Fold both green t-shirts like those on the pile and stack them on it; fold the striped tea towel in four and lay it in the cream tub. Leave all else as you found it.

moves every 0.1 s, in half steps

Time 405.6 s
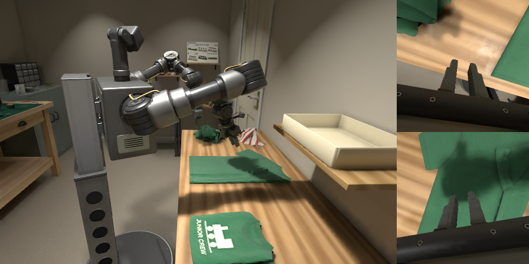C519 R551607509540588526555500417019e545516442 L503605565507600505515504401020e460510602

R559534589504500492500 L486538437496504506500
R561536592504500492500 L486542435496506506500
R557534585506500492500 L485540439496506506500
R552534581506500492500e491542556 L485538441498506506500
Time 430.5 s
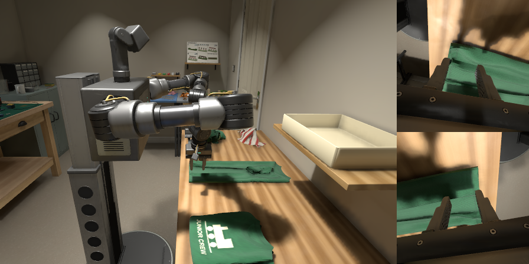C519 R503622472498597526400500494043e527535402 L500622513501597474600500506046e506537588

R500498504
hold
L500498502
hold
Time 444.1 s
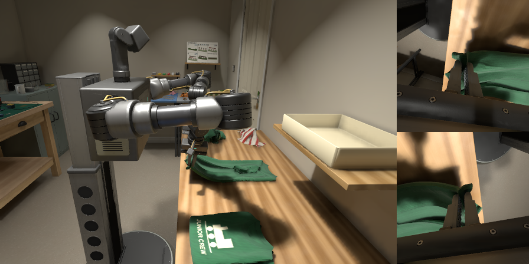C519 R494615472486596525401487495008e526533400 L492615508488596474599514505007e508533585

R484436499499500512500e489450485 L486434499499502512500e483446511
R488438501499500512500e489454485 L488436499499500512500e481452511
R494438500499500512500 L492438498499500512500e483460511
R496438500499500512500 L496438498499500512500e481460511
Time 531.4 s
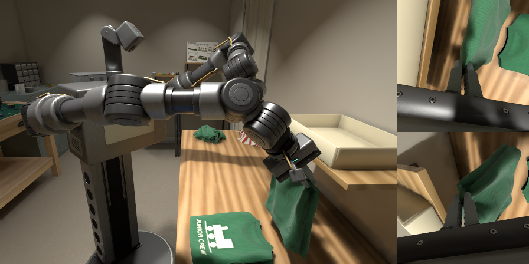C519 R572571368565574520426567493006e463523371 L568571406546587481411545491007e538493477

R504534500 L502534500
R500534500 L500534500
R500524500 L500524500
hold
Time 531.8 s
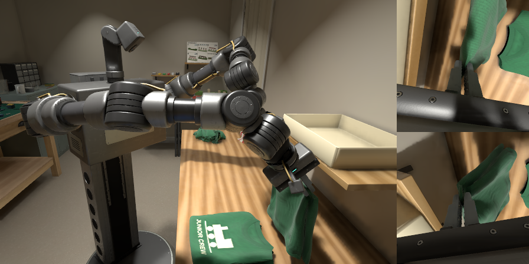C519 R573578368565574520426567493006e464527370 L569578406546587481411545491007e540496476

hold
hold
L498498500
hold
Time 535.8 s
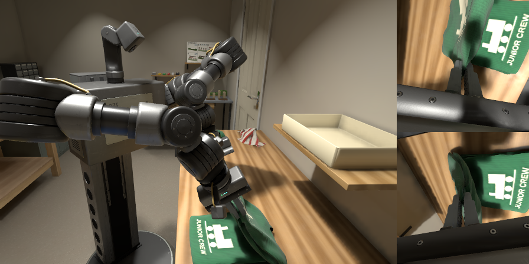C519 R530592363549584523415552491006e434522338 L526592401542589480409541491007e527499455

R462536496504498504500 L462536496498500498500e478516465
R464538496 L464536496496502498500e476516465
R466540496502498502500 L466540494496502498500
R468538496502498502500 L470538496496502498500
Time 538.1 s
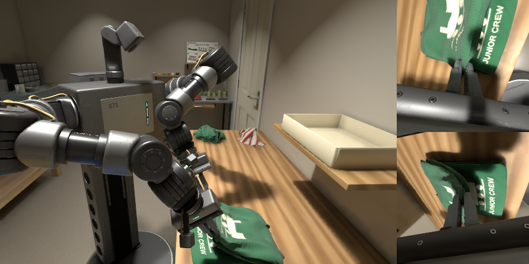C519 R514606362546584527414550492006e423529330 L510606399544586476410543491007e517506441

R478510499 L478508499
R484506499 L484504497
L492502500
hold
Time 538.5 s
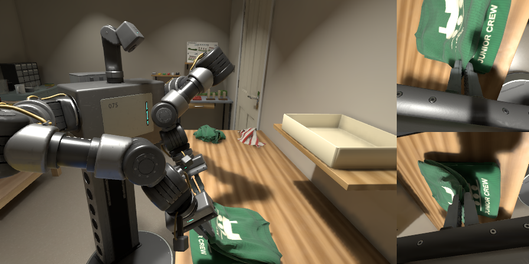C519 R511607361546584527414550492006e420530328 L507607399545586475411544492007e515507439

hold
L500500500
hold
hold
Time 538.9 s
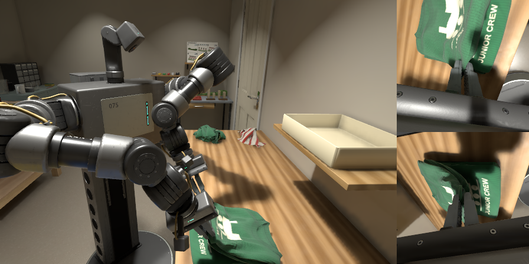C519 R511607361546584527414550492006e420530328 L507607399545586475411544492007e515507439

hold
hold
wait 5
R488502503 L488500503
R476502505e480492493 L478502505
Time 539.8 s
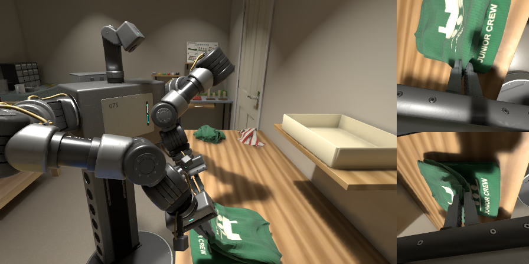C519 R510607362546584527414550492006e420530328 L506607399544586475411544492007e514507439

R468504506 L470504504
R472504502 L472506502
R478508501 L476510501498500500500
R484512501500500498500 L482514501
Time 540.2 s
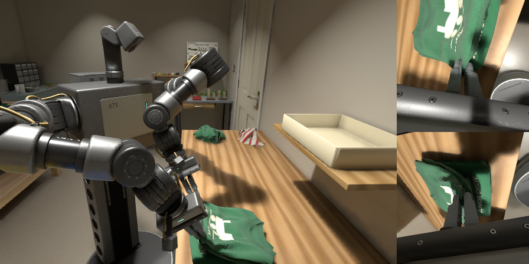C519 R505608362546584527414550492006e416530327 L501609400545586475411544491007e510508436

R488518499 L488518499
R488522497 L490522497
R490528497500500498500 L490526497498500500500
R492530498500500496500 L490530495
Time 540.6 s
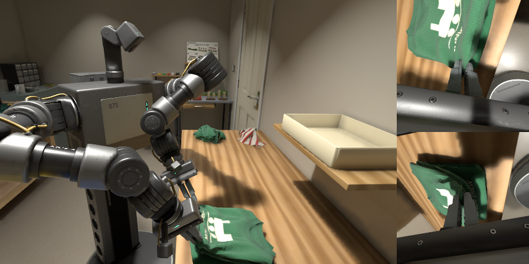C519 R503612362548584527415551492006e414533325 L499612399545586474411544491007e509511433

R492532498500500496500 L492530498
R494530498500500496500 L494530498
R494528498500500496500 L496528498498502498500
R496526500500500494500 L496528500
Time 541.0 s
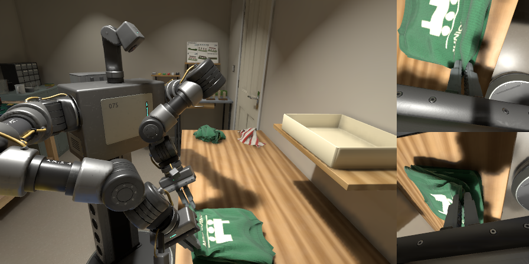C519 R502618361550582528416554492006e412538324 L498619399545585473411544491007e507516431

R496526500500500494500 L496526500
R496526498500500492500 L496526500498500498500
R496528498500500492500 L496526498e487518487
R496526498500500494500 L498526500498500498500
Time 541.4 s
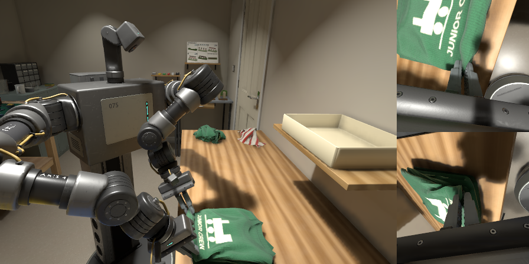C519 R502623361554580528419557492006e410543323 L498623398546585472411545491007e505520428

R498518500500500496500 L498518500
hold
hold
hold
hold
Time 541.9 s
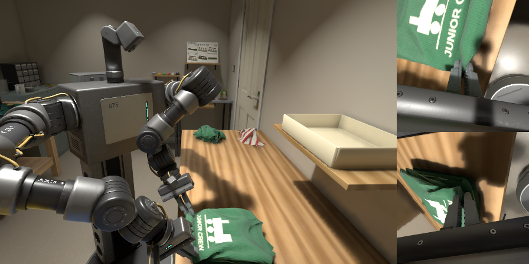C519 R501625361555578528420559492007e409545322 L497625398547584472412546491007e504522427

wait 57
R500500500500500500500 L500500500500500500500
hold
hold
hold
R500500500500500500500 L500500500500500500500
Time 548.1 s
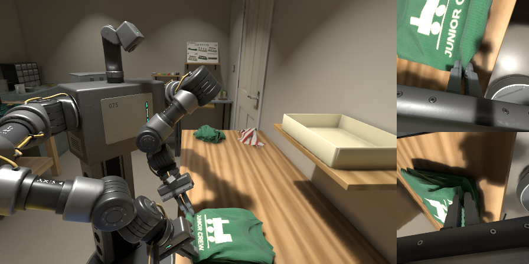C519 R501624361556578528420560492006e408545322 L497624398547584471412546491007e504522427

hold
hold
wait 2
R500504500500500502500 L500504502500500502500
R500506500500500504504 L500506502502500504503
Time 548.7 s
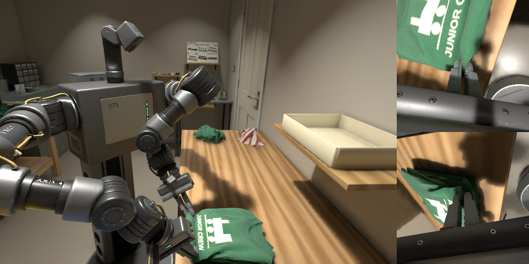C519 R501624361556578528420560493006e408545322 L497624398547583471412547491007e503522427

R498506500
R498502500500500504505 L498502500502500504507
L498498500500500504500
R500496502500500504505 L498496500500500504504
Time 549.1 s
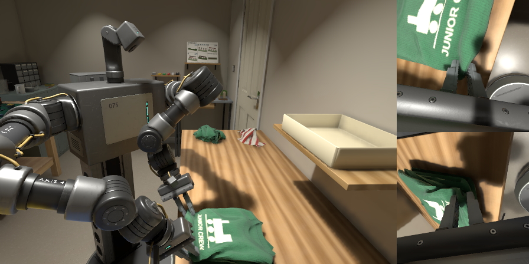C519 R501625361554579528419558493015e409544323 L497625398545585472411544491016e505522428

R500496502 L500496502
R500494502498500502505 L500496502500502502506
R500492500500500502500 L500494500
R500492500500498502506 L498494500500500502505
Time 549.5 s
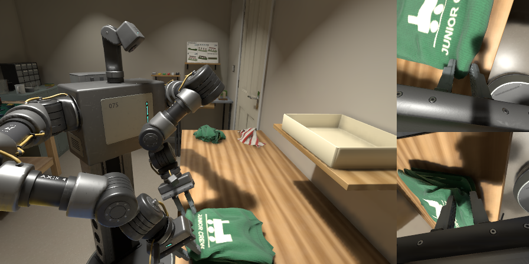C519 R501624361553580528418557492025e410543323 L497624399544585471410543492026e506521428

R500492500 L498494500500500502500
R498492502500500504507 L500494500500500504508
R498490500500500506500 L500492500500500506500
R500488500498500508508 L500490502500500508507
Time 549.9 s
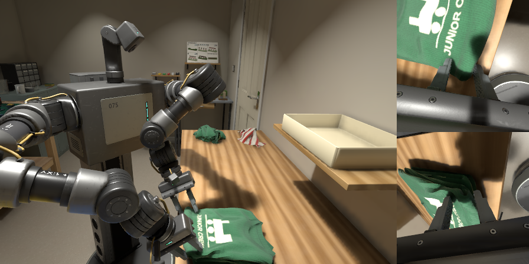C519 R500622361551582528417555492038e410541323 L497623398542586471409541492039e508520430

R502486500498500508500 L500488502499500510500
R502482500498500508508 L502484500499500510509
R502476500497502510500 L502478500499500512500
R504470500497502512510 L504470500501500512509
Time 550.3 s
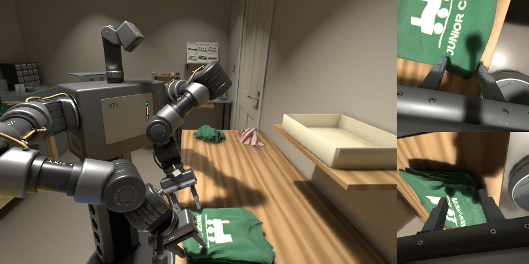C519 R501619361546585527414550491054e413537324 L497620398536589471407535491055e513517433

R508456502495502516500 L508456500501498512500
R512444501493502518509 L514444503503498512507
R518434503491504520500 L516436503503498514500
R522430501489506519509e550426541 L520434507505498514500
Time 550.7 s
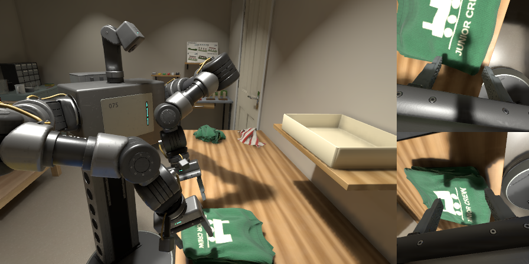C519 R503610361538590523409540491074e420528328 L499610399529592473404527491071e521510441

R528428502489508519500e555426549 L523438513507496516500
R532426498489510519509e559428557 L529440524507496518504
R540424498487510519500 L534440538509496521500
R546420499487510519509 L539440550509496523500
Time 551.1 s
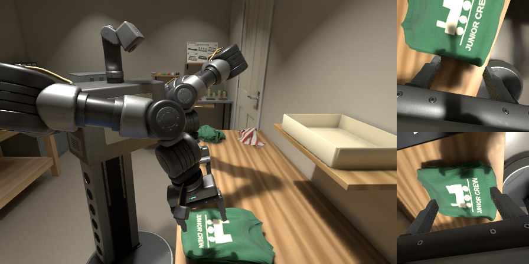C519 R508596361527595514404528494092e430514338 L504599402519596478402517490075e530503454

R556416501487512519500 L545440563509494521500e556468601
R560412499487512519509 L548442571509494521505e552470609
R566408500487512521500 L552440579509494521500
R566410500489510519500e599462656 L554444579509496521500
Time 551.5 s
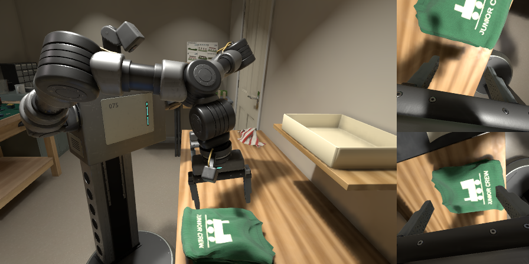C519 R519580360515599505401515500110e446504358 L512588415506598484401504487080e540498475

R548436503491508512500 L539462558
R524470501 L519482527504498506500
hold
hold
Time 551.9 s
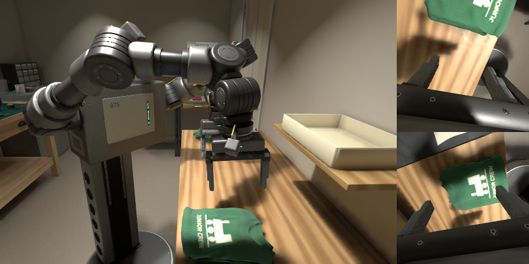C519 R526571362509600500400509503110e455501373 L518583423500599486401498485080e544497485

hold
hold
R504498506
R502498504 L504502504
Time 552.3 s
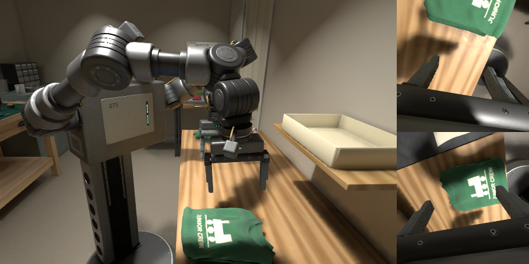C519 R525572361510600500401510503110e455501373 L518583422500599486401498485080e544497485

R502500502 L502502504
L502502504
hold
hold
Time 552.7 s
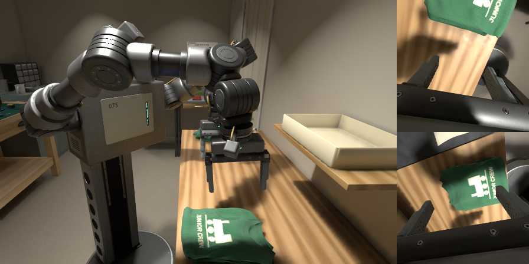C519 R526572361510600501401510503110e455501373 L518583423500599486401498485080e545497486

R500498502
hold
R484500497500498500490 L502500498500498500493
R452504495498496502500 L508504500502490500500
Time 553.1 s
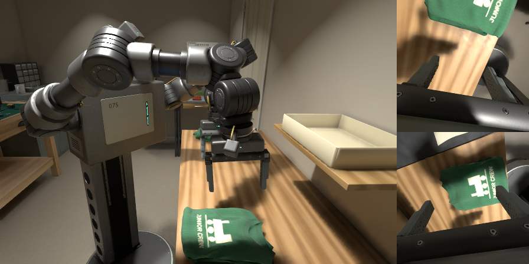C519 R525572361510600501401510502110e455501373 L518583423500599486401498485080e545497486

R420504493496492502480 L516506501506482500486
R402502492496490502500 L516508499508478502500
R396502490496490502490 L516508497508476502494
R398504490496490504500 L518508499506476502500
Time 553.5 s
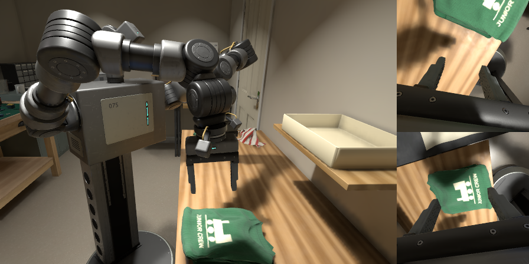C519 R509572360509600498400509497080e440495359 L521584423501600490404498472060e545498484

R400506494496490504490 L520508501506476500493
R400504494496490504500 L522508501506476500500
R400504494498490504490 L518508501508478500493
R400504490498490504500e424484464 L518508499508478502500
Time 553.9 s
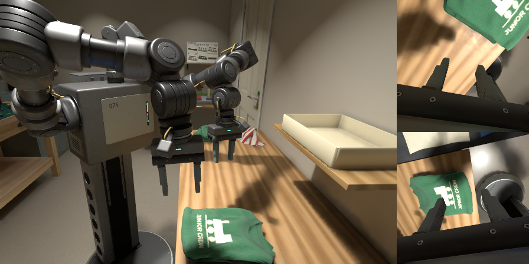C519 R493573359508600496401507491063e425493349 L525586423501600494409498460047e545499482

R400504490498490504491 L518508499506478502494
R400504492496490504500 L520508499506476502500
R414504495496492504500 L516506501506480500500
R448502497 L508504500504488500500
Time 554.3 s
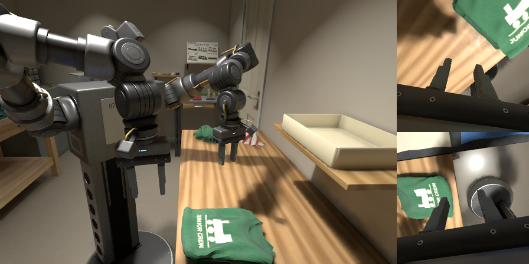C519 R472574357506600494401505484050e411491343 L528587423500600499416499445040e545501481

hold
hold
hold
hold
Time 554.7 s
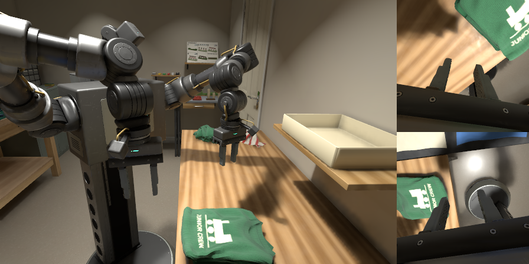C519 R470574357506600493402504483050e409491342 L529588423500600500417500444040e545501480

hold
R496500496 L496498498
R496500494 L496498496
hold
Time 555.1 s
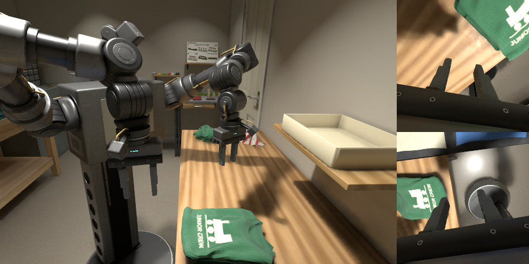C519 R470574357506600493402504483050e409491342 L528587423500600500417500444040e545501480

R498500498 L498500498
hold
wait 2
B500500502
B500500507
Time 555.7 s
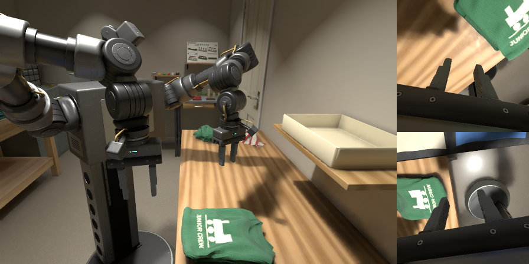C519 R470574356506600493402504483050e408491342 L528587422500600500417500444040e545501480

B500500516
B500500525
B500500534
R504498502 L502500504 B500500540
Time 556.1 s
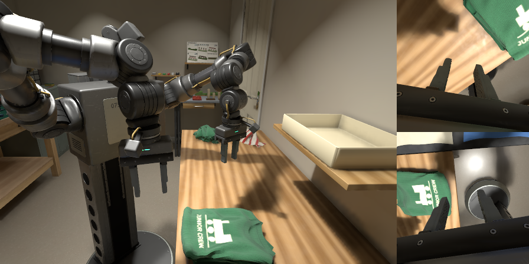C519 R477574360506600494403504477050e417491342 L531587430500600500421500439040e544501488

R502500502 B500500548
R502500502 B500500555
B500500563
B500500568
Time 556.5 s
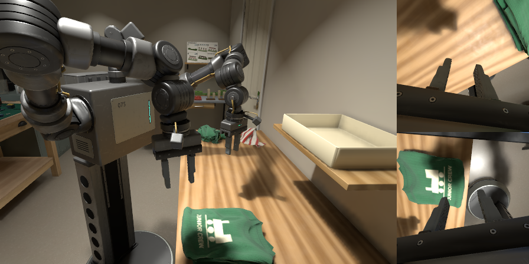C519 R493575371507600495407504463050e437491344 L536587448500600500431500427040e541501508

B500500574
L500500504 B500500577
L500498502 B500500582
R500498502 L500498502500498500500 B500500585
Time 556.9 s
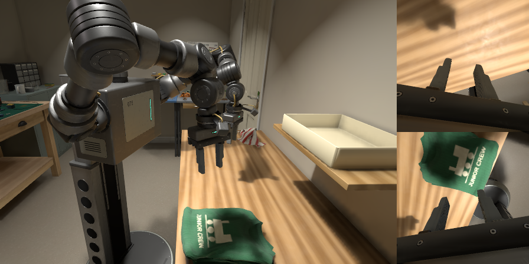C519 R514575391508600496418504443050e465491353 L539587476500600500449500414040e530501535

B500500586
B500500588
B500500589
B500500588
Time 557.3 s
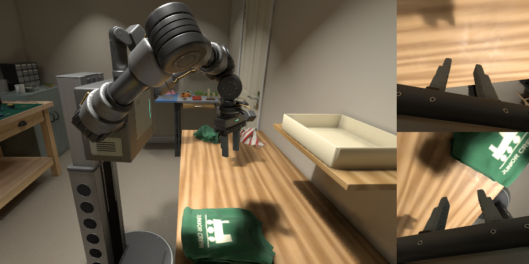C519 R531574419508600498434504425050e493491369 L535587508500600500472500404040e511501563

L498500500 B500500587
B500500585
B500500581
B500500578
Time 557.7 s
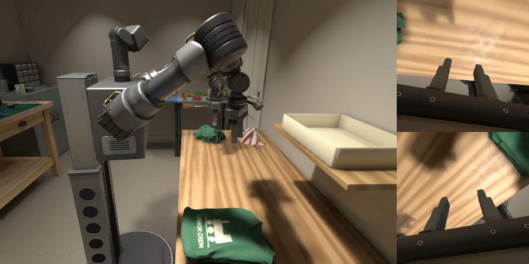C519 R541574450508600500454504411050e516491392 L523587536500600500496500400040e487501584

B500500574
B500500569
B500500562
R500500498 B500500556
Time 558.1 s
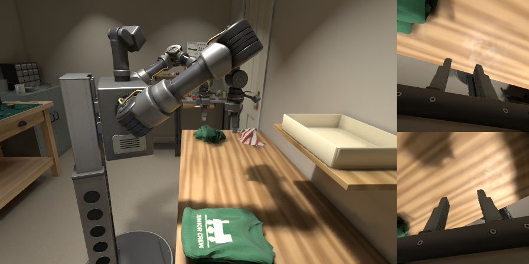C519 R543574476508600502473504404050e530491414 L508587557500600500516500401040e464501597

B500500550
L502500498 B500500541
R500500496 B500500534
B500500526
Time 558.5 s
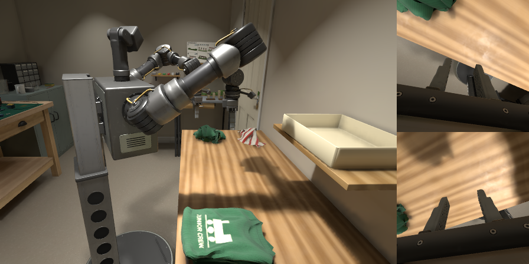C519 R542574491508600503484504401050e536491429 L498587567500600500527500404040e448501602

L500498498 B500500518
R500500498 L500498496500502500500 B500500508
hold
L502500498
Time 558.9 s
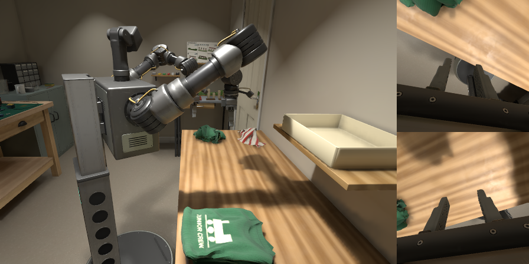C519 R541574496508600503488504401050e538491433 L494587571500600500531500405040e444501603

R500500498
hold
hold
hold
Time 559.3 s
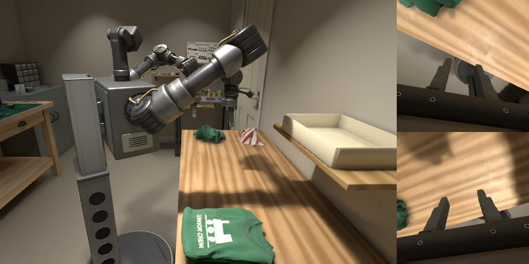C519 R541574496508600503488504401050e538491433 L495587571500600500530500405040e444501603

hold
L506500500502514502500
L512502503504528504500e515484477
L516502503506536504500e518474463
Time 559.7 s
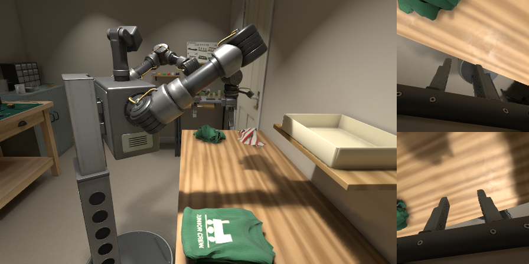C519 R541574496508600503488504401050e538491433 L496588571498600501520501402040e446500601

L518504503506538504500e520476463
L516506503506538504500
L516508505506538504500
L516510507506536506500
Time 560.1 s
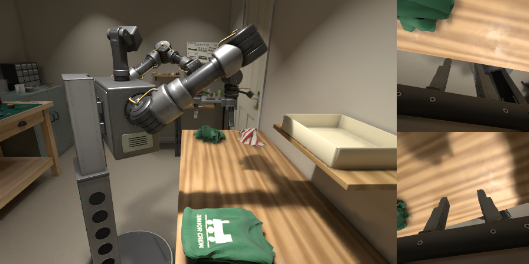C519 R541574495508600503488504401050e538491433 L499589571497600505498505400040e449497595

L518512507506536506500
L518512507506538504500
L518514507506538504500
L518514509506538504500e521510483
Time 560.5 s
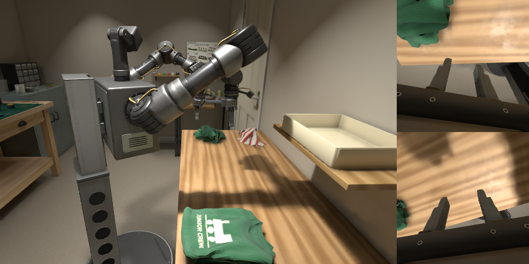C519 R541574495508600503488504401050e538491433 L503591573495599510471508405040e454497591

L516516509506536504500
L518516509506536504500
L518518509506536504500
L518520509508538504500
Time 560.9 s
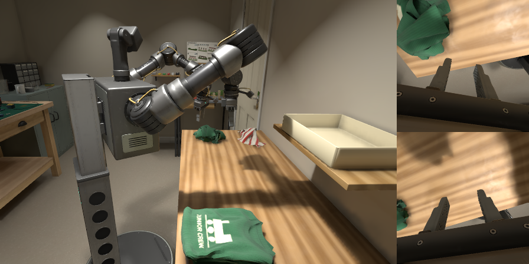C519 R541574495508600503488504401050e538491433 L506595575495599515449510415040e458499588

L518520509506538504500
L518520509506538504500
L517520511506536506500
L519522511506536504500
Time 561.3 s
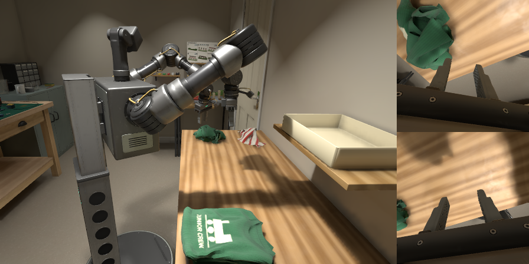C519 R541574495508600503488504401050e538491433 L509598576496598520432511428040e461501584

L517522511506536504500
L517522511506538504500
L517522511506538504500e517518491
L519524511508538506500e518526495
